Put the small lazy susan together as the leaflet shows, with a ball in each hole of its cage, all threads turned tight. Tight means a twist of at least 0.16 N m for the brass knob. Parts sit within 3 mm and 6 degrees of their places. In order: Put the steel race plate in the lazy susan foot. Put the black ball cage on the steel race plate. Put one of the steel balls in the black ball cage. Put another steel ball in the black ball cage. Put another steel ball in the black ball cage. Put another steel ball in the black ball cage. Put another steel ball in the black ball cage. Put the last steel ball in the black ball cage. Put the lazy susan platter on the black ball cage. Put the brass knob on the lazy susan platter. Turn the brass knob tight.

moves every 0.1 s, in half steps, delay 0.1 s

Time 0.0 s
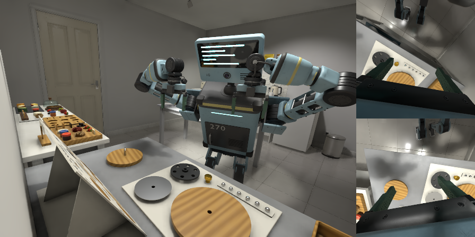C514 R499546468499600500590500457110e450517522 L581542431500600499590500457110e650509405

hold
R500496500e497506492 L500496500
R501486502e493514478 L501484502e492502491
R501472502e492514469 L501472502e485500488
R500460500e496504469 L500460500498500501500e487486492
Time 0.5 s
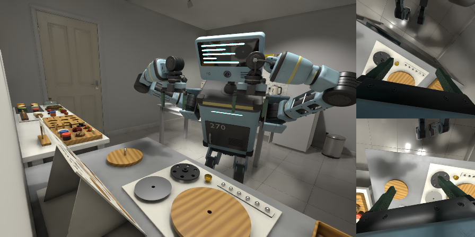C514 R499543468499600499590500457110e449519518 L581538432500600499590500457110e649509403

R500450500e500490471 L500450500e489474498
R501444502498500501500e504474481 L501444502e488468501
R503450501e504462495 L500450500e491468501
R500454500e504456502 L500454500e495466503
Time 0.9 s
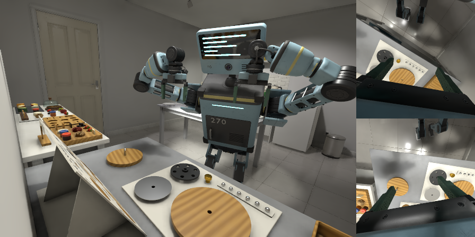C514 R499531469499600498590500457110e450514514 L581527432499600498590500457110e647502403

R500456500e505458504 L500458500e497466502
R500458500e503458505 L500458500e498464504
R500456500e504454507 L500456500e499462506
R500458500e504456507 L501456502e499462506
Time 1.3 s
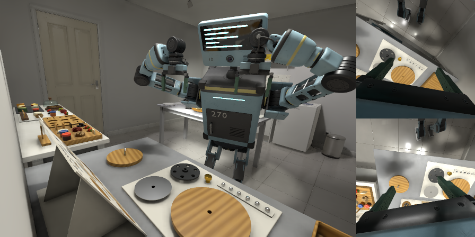C514 R499521469499600498590500457110e451504515 L581517432499600498590500457110e646494404

R501458502e506456508 L501458502e500462507
R500460500e506458508 L500460500e500464507
R499464498e506460508 L499464498e500468507
R499474498e506462513 L499474498e500470507
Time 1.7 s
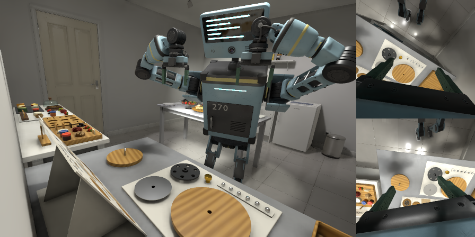C514 R499512469499600498590500457110e452495517 L581508432499600498590500457110e646486406

R499490498502500499500e503478508 L498490497e498492504
R498502497 L498502497502500499500
hold
hold
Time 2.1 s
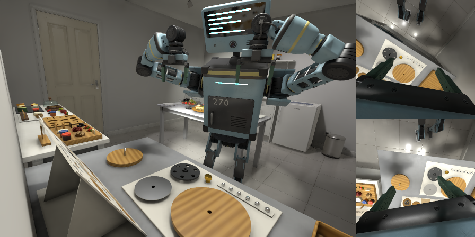C514 R499512468500600500590500457110e452493518 L581508431500600499590500457110e646486406

hold
hold
B501499497
B507495484
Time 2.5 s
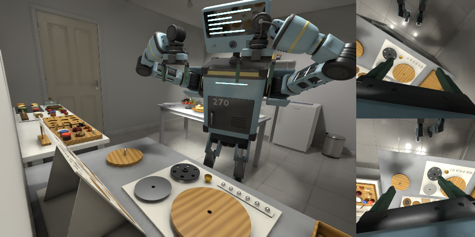C514 R499512468499600499590500456110e452493518 L580507431500600499590500456110e646486406

B516490466
B523485452
B525482446
B523483449
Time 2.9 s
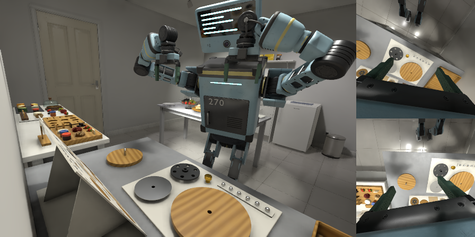C514 R483512475499600499584500445110e444493531 L560507428500600499584500445110e621486395

B517488462
B509495482
hold
hold
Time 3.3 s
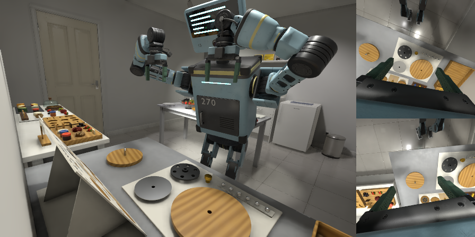C514 R475512481499600499579500439110e440493539 L548507428500600499579499439110e607486390

hold
hold
hold
hold
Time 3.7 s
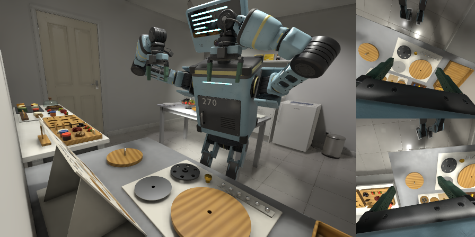C514 R476512480499600499580500439110e440493539 L548507428500600499580500439110e608486390

hold
hold
hold
R499514487500522500460e503488503 L493512493500506500460e506496500
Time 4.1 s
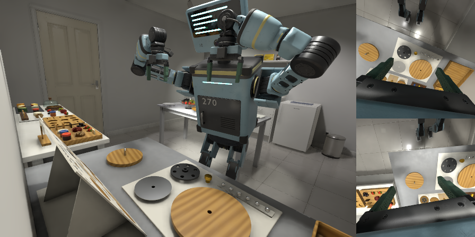C514 R476511480499600499580500439110e440493539 L549507428500600499580500439110e608486390

R497528472500550500500e508472506 L484526484500514500500e510498499
R494542458501574501500e513460501 L476542476500524500500e510500499
R493550448500592503500e511468486 L469552469501530501500e510500499
R493558442500602503500e507488470 L463560463501532501500e503512497
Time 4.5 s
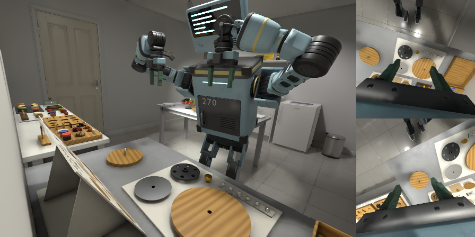C514 R475520472499600500539501408070e442486538 L544515423500600500569500427070e609485390

R493560442499604501500e503502460 L462564462499534501500e492528492
R493558442499604501500e504504459 L463564463499536501500e487538490
R494558443499604501500e507500456 L463562463500536503500
R494560443500604500500 L463564463500536503500
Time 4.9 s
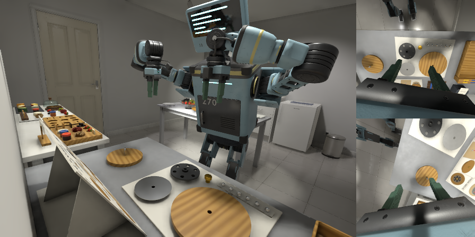C514 R474533459499600502463501407070e443486528 L535529415499600500547500412070e607493388

R496556442499604501500 L463560463499534501500
R496560442500602503500 L463564463500534500500
R493558442500604503500 L462564462499536501500
R494558443499604501500 L463562463499536501500
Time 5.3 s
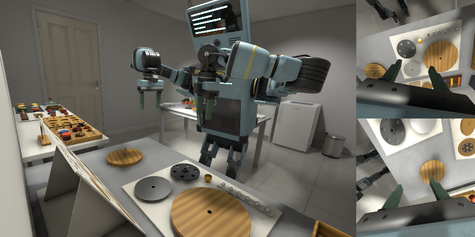C514 R473546446500600503408501461070e446489517 L527543407499600500522500403070e602502387

R496558442499602501500 L463560463500534503500
R496558442499604501500 L463562463500534503500
R494558443499604501500 L463564463499534501500
R493556442499604501500 L463564463499536501500
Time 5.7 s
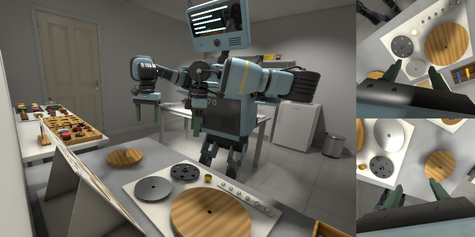C514 R472558434501600502407500537070e449494506 L519557399498600501497500400070e597510388

R493558442500604500500e525518449 L463562463499536501500
R496558442500604500500e528520449 L463562463499534501500
R496556442499602501500 L463562463501534501500
R494556441499602501500 L462562462500536503500
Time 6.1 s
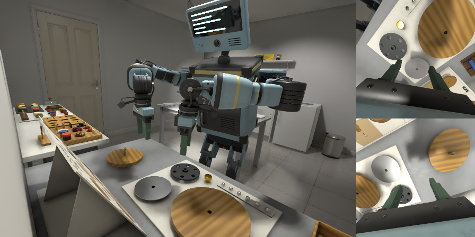C514 R471571421503600501460500592070e455500494 L511571390498600502470501404070e590517391

R494556441499604501500 L463562463499536501500
R494558441497604500500 L465562465499534501500
R494554443497598500500 L466558466499532501500
R494546455499582501500 L472546472499526501500
